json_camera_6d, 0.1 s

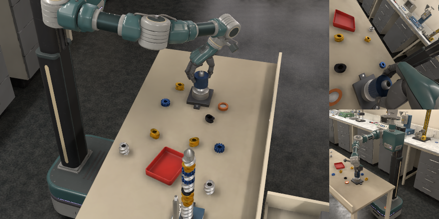R 139 -125 1746, 2 75 66, -95 21 -21, 47, tips 13 15 124, 24 77 125, 6 76 125, -10 41 57, -22 41 51. Base. Camera 1919, -1 -76 -65
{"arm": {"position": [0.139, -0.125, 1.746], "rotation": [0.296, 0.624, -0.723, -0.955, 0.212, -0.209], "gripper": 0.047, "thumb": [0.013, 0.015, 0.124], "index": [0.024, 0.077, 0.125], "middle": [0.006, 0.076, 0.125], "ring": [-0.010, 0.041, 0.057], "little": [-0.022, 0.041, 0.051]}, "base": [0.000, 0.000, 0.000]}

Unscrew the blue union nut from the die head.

{"arm": {"position": [0.140, -0.123, 1.746], "rotation": [0.704, 0.449, -0.550, -0.710, 0.479, -0.517], "gripper": 0.032, "thumb": [0.017, 0.050, 0.114], "index": [0.022, 0.059, 0.121], "middle": [0.006, 0.059, 0.120], "ring": [-0.011, 0.041, 0.057], "little": [-0.021, 0.041, 0.052]}, "base": [0.000, 0.000, 0.000]}
